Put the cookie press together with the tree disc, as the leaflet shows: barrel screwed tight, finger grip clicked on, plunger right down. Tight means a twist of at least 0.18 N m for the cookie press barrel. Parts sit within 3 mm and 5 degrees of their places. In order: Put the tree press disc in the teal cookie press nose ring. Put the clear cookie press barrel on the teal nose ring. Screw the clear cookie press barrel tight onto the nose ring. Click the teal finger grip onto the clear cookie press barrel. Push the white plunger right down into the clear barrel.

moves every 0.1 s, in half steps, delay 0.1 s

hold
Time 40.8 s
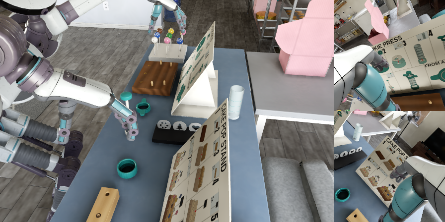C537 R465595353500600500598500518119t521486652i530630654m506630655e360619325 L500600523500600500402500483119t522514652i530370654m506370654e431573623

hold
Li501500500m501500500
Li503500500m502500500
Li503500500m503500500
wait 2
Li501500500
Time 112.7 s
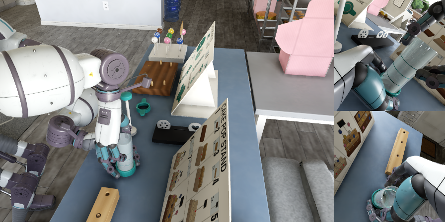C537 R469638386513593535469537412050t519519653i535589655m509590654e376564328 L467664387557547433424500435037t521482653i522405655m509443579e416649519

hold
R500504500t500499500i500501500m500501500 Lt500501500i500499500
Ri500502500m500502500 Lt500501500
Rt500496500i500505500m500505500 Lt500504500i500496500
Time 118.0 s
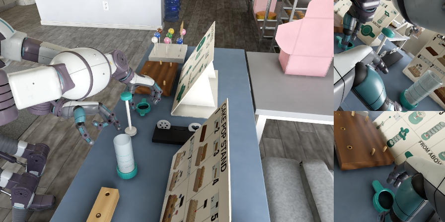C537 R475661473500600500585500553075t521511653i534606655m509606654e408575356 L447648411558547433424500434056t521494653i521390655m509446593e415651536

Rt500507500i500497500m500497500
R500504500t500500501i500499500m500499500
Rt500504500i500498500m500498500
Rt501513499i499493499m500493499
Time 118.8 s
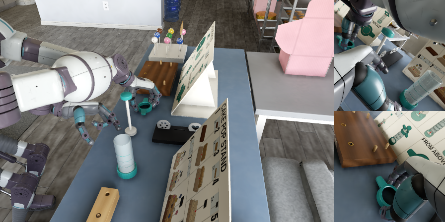C537 R475664473500600500585500553053t522524653i533597654m509597654e408576356 L447648411558547433424500434056t521494653i521390655m509446593e415651536

hold
hold
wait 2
R500488497
R499472494500498500500
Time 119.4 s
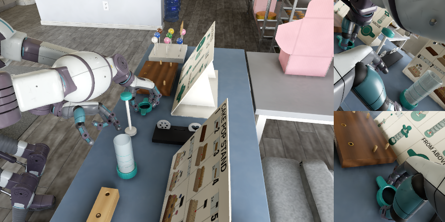C537 R475664473500600500585500553052t522524653i533597654m508596654e408576356 L447648411558547433424500434056t521494653i521390655m509446593e415651536

R500448486500496500500
R499430474500492500500
R498416462500488500500e462476461
R498412452502486501500e460486457
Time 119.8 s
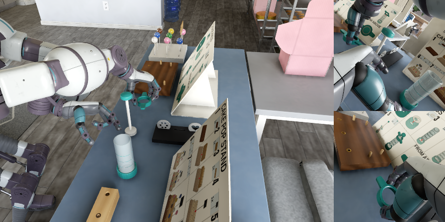C537 R475652469501600500582500557052t522524653i533596654m508596654e405571353 L447648411558547433424500435056t521494653i521390655m509446593e415651536

R498410447500486503500e456486454
R498410447499484502500e459488458
R498408447499484502500e462494461
R498408447500484500500e466498466
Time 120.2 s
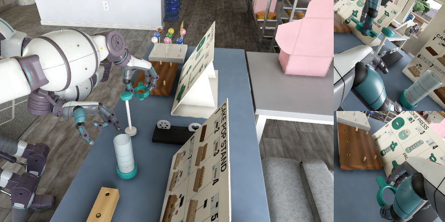C537 R475632458501600500575500566052t522524653i533596654m508596654e395568344 L447648411558547433424500435056t521494653i521390655m509446593e415651536

R497410446502484501500e468498470
R497416442500484503500e469500471
R499428433499480502500e472508470
R500448421499476502500e470516466
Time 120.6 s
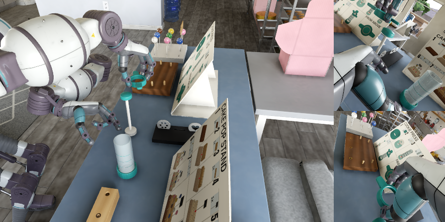C537 R475614446501600500567499574052t522524653i533596654m508596654e388568336 L447648411558547433424500435056t521494653i521390655m509446593e415651536

R499474408499474502500e472532463
R497494397499472502500
R497510394500470503500
R498518396500470503500
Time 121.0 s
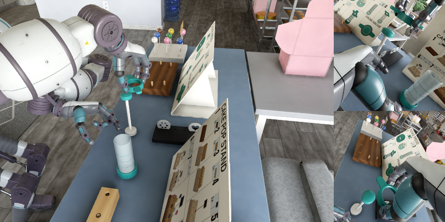C537 R474609426501600500551500586052t522524653i533596654m508596654e381574328 L447648411558547433424500435056t521494653i521390655m509446593e415651536

R499528398499470502500
R498534400499472502500
R496538402499472502500
R497540404499472502500e484536481
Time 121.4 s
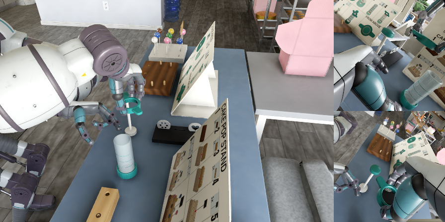C537 R474615404501600500532499595052t522524653i533596654m508596654e375582321 L447648411558547433424500435056t521494653i521390655m509446593e415651536

R499536418499476502500
R500530434499482502500
R499516463499490502500
hold
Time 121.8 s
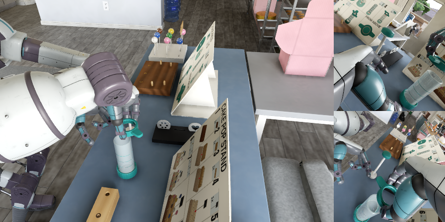C537 R473621388501600501516499599052t522524653i533596654m508596654e372588318 L447648410558547433424500435056t521494653i521390655m509446593e415651536

R500502500
R502502501497500500500
R500502500
hold
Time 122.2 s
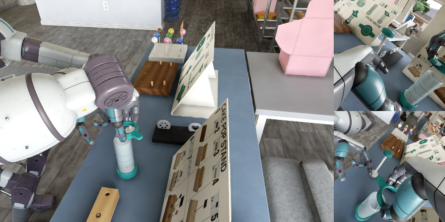C537 R473622388500600500515500599052t522524653i533596654m508596654e372588318 L447648411558547433424500434056t521494653i521390655m509446593e415651536

R494506498
R488514496
R483522493502500501500t501537489i499480497m500481495
R481528492
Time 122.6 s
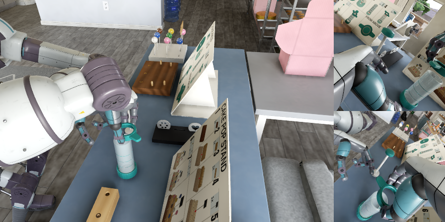C537 R472624387500600500515500599052t522524653i533596654m508596654e371589317 L447648411558547433424500435056t521494653i521390655m509446593e415651536

R486530495
R492528497
R498524499
R500522500
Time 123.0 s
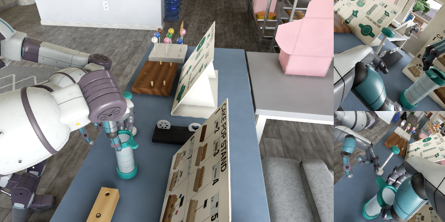C537 R469630386500600500516500599052t520524653i534596655m509597654e368591315 L447648411558547433424500435056t521494653i521390655m509446593e415651536

R500520500
R500524500t504537490
R503530500
R503534500
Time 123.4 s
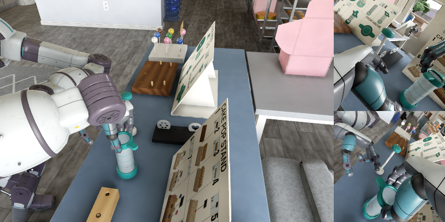C537 R469631386500600501516499599052t520523653i534596654m509596654e368592314 L446647411558547433424500435056t521494653i521390655m509446593e415651536

hold
hold
R503526500
R503520500
R503512500
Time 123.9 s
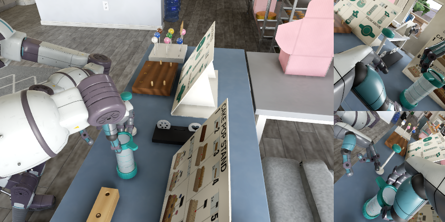C537 R469631386501600500516500599052t520523653i534595654m509596654e368592314 L446647411558547433424500434056t521494653i521390655m509446593e415651536

R503504500
R503498500
R501492498
R500492500
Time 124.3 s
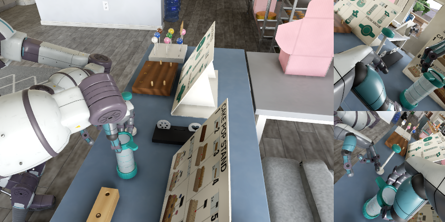C537 R469631386500600500515500599052t520523653i534596655m509596654e368591315 L447648411558547433424500434056t521494653i521390655m509446593e415651536

hold
hold
hold
hold
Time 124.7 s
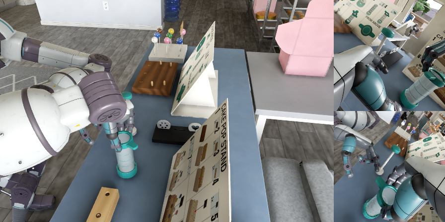C537 R469630386500600500515500599052t520523653i534596655m509596654e368591315 L447648411558547433424500434056t521494653i521390655m509446593e415651536

hold
R500498500
R498496499
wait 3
R500502500
R500504500502500501500
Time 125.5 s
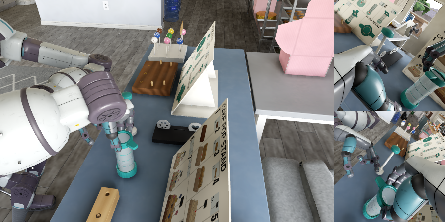C537 R469629386500600500515500599052t520523653i534596655m509596654e368591315 L447648411558547433424500435056t521494653i521390655m509446593e415651536

R500506500e503510500
R500506500t503528494i498485498m500485497
R500504500t501510498i499495499m500495499
Rt500499500i500501500m499500500
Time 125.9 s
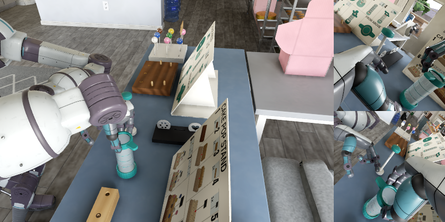C537 R469631386499600501515499599053t520523653i534596655m509596654e368592314 L447648411558547433424500434056t521494653i521390655m509446593e415651536

R500502500m500501500
Ri500501500
Rt500501500i500501500m500501500
Rt500498500i500503500m500503500
Rt500493500i500506500m500506500
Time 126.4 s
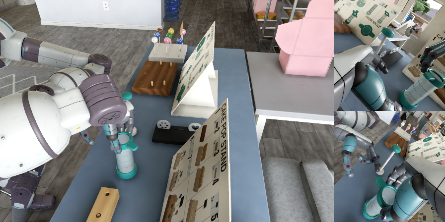C537 R469631386499600501515499599058t520521653i534598655m509599654e368592314 L447648411558547433424500434056t521494653i521390655m509446593e415651536

Rt501493500
Rt501496500i500502500m500502500
R500498500t501498500i500501500m500501500
R500486500t501496500i500503500m500503500
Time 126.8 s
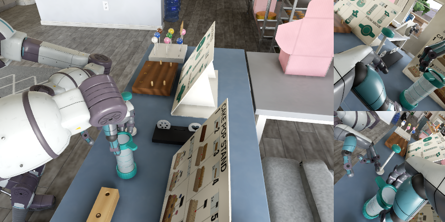C537 R469631386499600501515499599069t521514653i534603655m509604654e368592314 L447648411558547433424500434056t521494653i521390655m509446593e415651536

R500472500i500502500
R500454503500502500500t500497500m500501500
R500444510500506500500t500503500i500498500m500498500
R500446527499518502500t500506500i500495500m500495500
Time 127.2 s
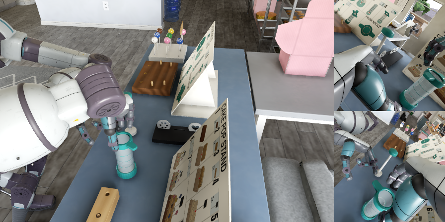C537 R469624386499600501517499599074t521511653i534605655m509606654e368591315 L447648411558547433424500434056t521494653i521390655m509446593e415651536

R499458546499532502500m500495500
R500470569500548500500t500501500i499500500m500499500
R498480585500560497500t500507500i499497500m500497500e491486499
R498486592500566497500t499500500i500498500m500499500
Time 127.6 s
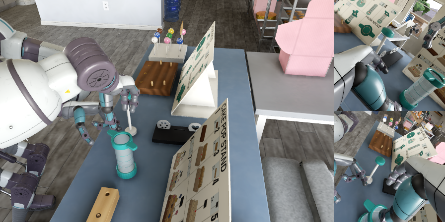C537 R469615398498600501543500590066t522516653i534602655m509602654e368586316 L447648410558547433424500435056t521494653i521390655m509446593e415651536

R500488593500566497500t500504500i500497500m500497500
R500486593500564497500t500498500i500499500m500499500
R500488593500564497500
R500488586500560497500e535446540
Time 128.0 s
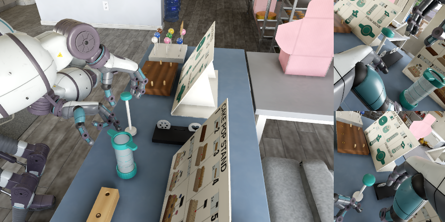C537 R469612417499600500580501560060t521518653i533599655m509599654e369579319 L447648410558547433424500434056t521494653i521390655m509446593e415651536

R499490573500552497500
R501494547500534497500
hold
R499502502500502500500
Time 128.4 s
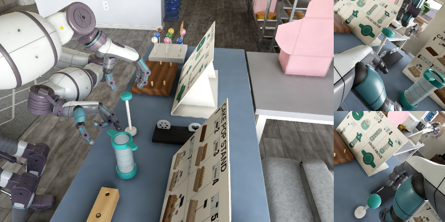C537 R469611431500600500595500532061t521517653i533599655m509599654e376568327 L447648411558547433424500434056t521494653i521390655m509446593e415651536

hold
hold
hold
hold
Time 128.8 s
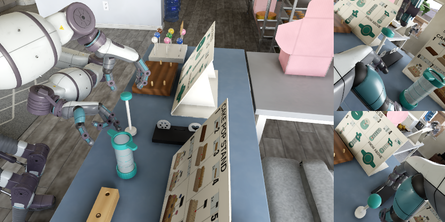C537 R469611430500600500595500532061t521517653i533599655m509599654e376568327 L447648410558547433424500434056t521494653i521390655m509446593e415651536

hold
R500502500
hold
hold
hold
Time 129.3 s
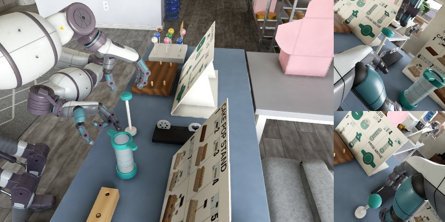C537 R469611430500600500595500532061t521517653i533599655m509599654e376568327 L447648411558547433424500434056t521494653i521390655m509446593e415651536

R498508506
R496516512
R496528517
R494536518t500502500i500498500m500498500
R495540514t500505500i500495500m500495500
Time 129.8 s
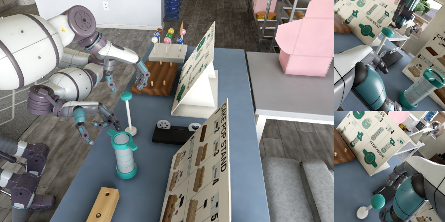C537 R468614433500600500595500532061t521517653i533599655m509599654e377568328 L447648411558547433424500434056t521494653i521390655m509446593e415651536

R496538509
R498532503t500504500i500495500m500495500
R499522502t500501500i500499500m500499500e504512498
R500512500t500506499i500497499m500497499e504512498
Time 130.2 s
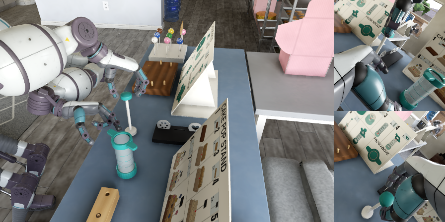C537 R467622435500600500595500532052t522522653i533594655m509594654e379569328 L447648411558547433424500434056t521494653i521390655m509446593e415651536

R500504500t500501500i500499500m500499500
Rt500502500i500498500m500498500
Rt500506500i500496500m500496500
Rt500502500i500498500m500498500
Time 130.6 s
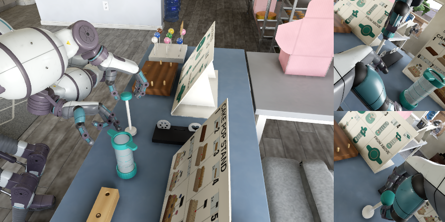C537 R467624435500600500595500532047t522524653i533592655m509592654e379571328 L447648411558547433424500434056t521494653i521390655m509446593e415651536

Rt500503500i500496500m500496500
Rt500503500i500496500m500496500
Ri500496500m500496500
Rt500503500i500496500m500496500
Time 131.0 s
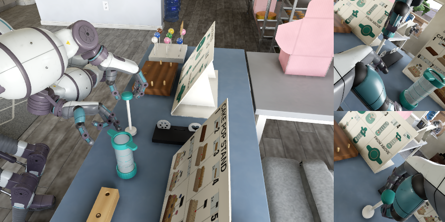C537 R467624435500600500595500532039t522528653i533587654m509587654e379571328 L447648411558547433424500434056t521494653i521390655m509446593e415651536

Rt500503500i500496500m500496500
Rt500498500i500496500m500496500
Rt500501500i500499500m501500500
Rt500507498i500498499m500499499
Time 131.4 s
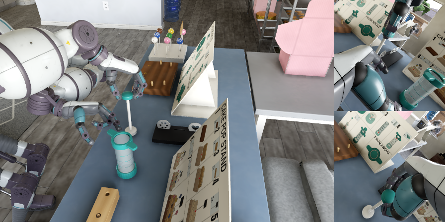C537 R467624435500600500595500532033t522530653i533583655m509583654e379571328 L447648411558547433424500434056t521494653i521390655m509446593e415651536

Rt501514498i500497499m500497499
Rt501515497i499495498m499495498
Ri499494498m499494498
Ri499492499m500492498
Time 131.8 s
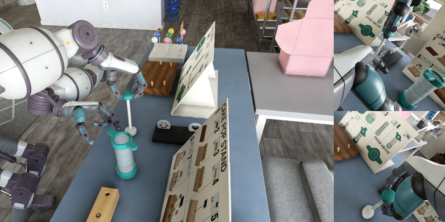C537 R467624435500600500595500532031t522532653i534584654m509584654e379571328 L447648411558547433424500434056t521494653i521390655m509446593e415651536

Rm500493498
hold
hold
hold
hold
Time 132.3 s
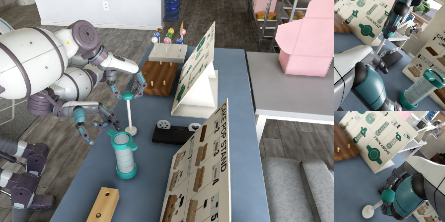C537 R467624435500600500595500532030t522532653i534583655m509583654e379571328 L447648411558547433424500434056t521494653i521390655m509446593e415651536

hold
R500500497
hold
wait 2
R503488500
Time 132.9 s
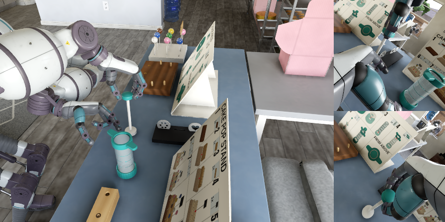C537 R467624434500600500595500532030t522532653i534583655m509583654e379571327 L447648411558547433424500435056t521494653i521390655m509446593e415651536

R502472497500498500500
R506450487500494500500
R512434477500490500500
R514420463500486500500e484496491
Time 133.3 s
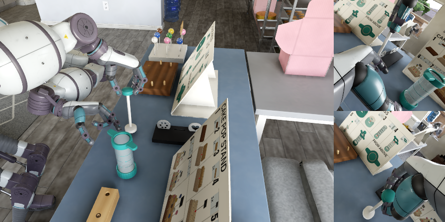C537 R468616433500600500594500535030t522532653i534583655m509583654e378569327 L447648411558547433424500435056t521494653i521390655m509446593e415651536

R515414452499482502500
R509416443499480502500
R501416440500480500500
R495418438502480501500
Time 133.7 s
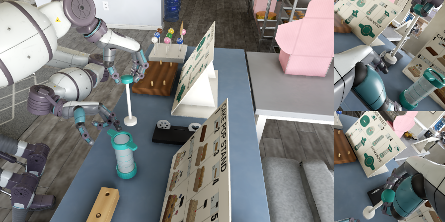C537 R471598422500600500588500547030t522532653i534583655m509583654e374568325 L447648411558547433424500435056t521494653i521390655m509446593e415651536

R492420435500480500500e482504487
R491428430500480500500e485510487
R491442423499478502500
R494466415499474502500
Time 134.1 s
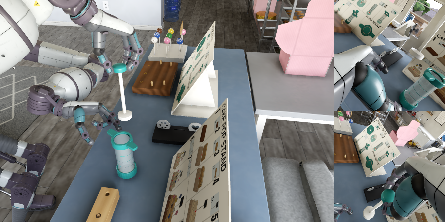C537 R469582408500600500580500560030t522532653i534583655m509583654e369569322 L447648411558547433424500435056t521494653i521390655m509446593e415651536

R498490413499472502500
R505510420499474502500
R509518435499478502500
R508514464499486502500
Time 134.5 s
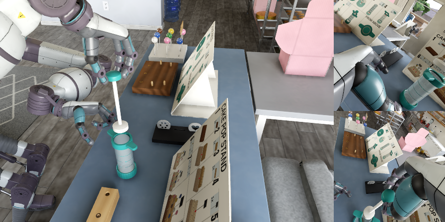C537 R469580390500600500567500574030t522532653i534583655m509583654e365573318 L446648410558547433424500435056t521494653i521390655m509446593e415651536

hold
hold
R499498502
hold
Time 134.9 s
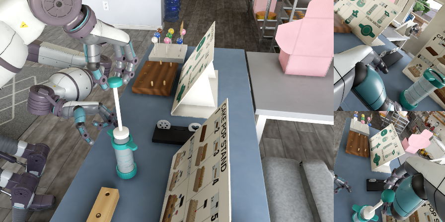C537 R470581387500600499563501577030t522532653i534583655m509583654e365574318 L447648411558547433424500434056t521494653i521390655m509446593e415651536

hold
R500508497503500500500
R498518499506500499500
R498526496506500499500
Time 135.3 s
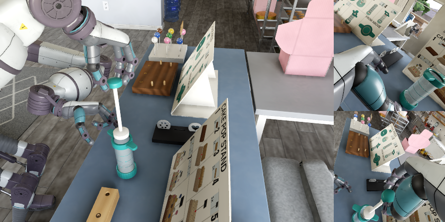C537 R470583387500600501564500577030t522532653i534583655m509583654e365575317 L447648411558547433424500435056t521494653i521390655m509446593e415651536

R498530496506500499500
R500534497
R500538500
R500550500e493524490
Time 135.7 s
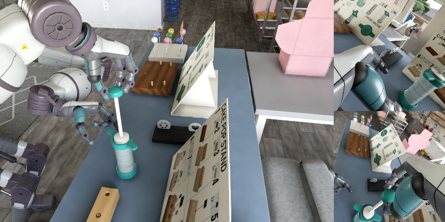C537 R469589387500600504563497577030t522532653i534583655m509583654e363579315 L447648410558547433424500435056t521494653i521390655m509446593e415651536

R500564500e494532488
R500578500
R501586498
R500586500
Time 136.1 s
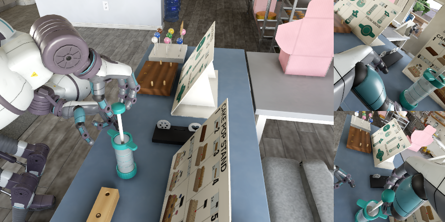C537 R469604387500600503564497577030t522532653i534583655m509583654e361585312 L447648411558547433424500435056t521494653i521390655m509446593e415651536

R500576500
R500560500
R500544500
R500530500
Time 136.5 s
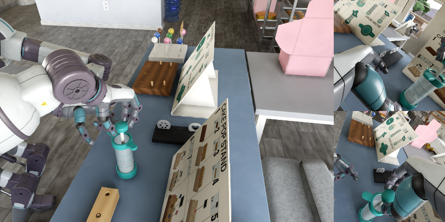C537 R469619387500600503563497577030t522532653i534583655m509583654e358589310 L447648411558547433424500435056t521494653i521390655m509446593e415651536

R500520500t501510498i499495498m500495498
R500510500t500503500i500498500m500498500
R500510500t500499500i500501500m500501500
hold
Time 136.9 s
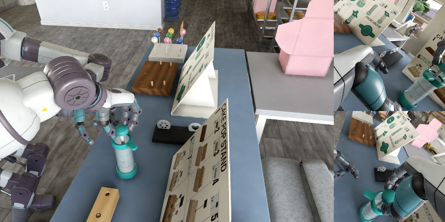C537 R469621387501600504563497577032t522531653i534583655m509583654e358591310 L446647411558547433424500435056t521494653i521390655m509446593e415651536

Ri500501500m500501500
Rt500500499i500501500m500501500
Rt500498500i500503500m500503500
Rt500494500i500509500m500507500
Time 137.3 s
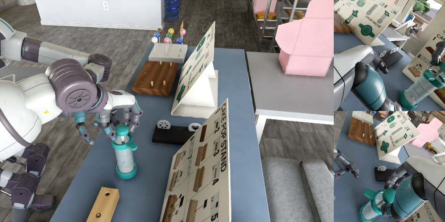C537 R469623387500600504563497577035t522529653i534585655m509585654e357591310 L447648411558547433424500434056t521494653i521390655m509446593e415651536

Rt500493501m500508500
Rt500496500i500505500m500504500
hold
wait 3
R500484500t500497500i500502499m500503500
